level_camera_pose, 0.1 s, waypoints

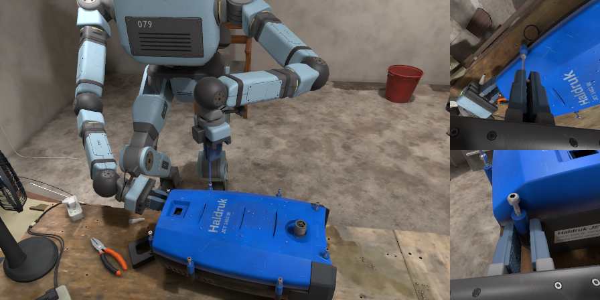R -173 641 659, 95 27 -17, -18 0 -98, 15. L -37 496 689, 1 100 0, 53 0 -85, 3. Camera 742, -1 57 82, 100 1 0
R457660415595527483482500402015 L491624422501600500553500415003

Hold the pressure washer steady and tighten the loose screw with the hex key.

R457660415595528483482500402000 L491624422500600500529500404000
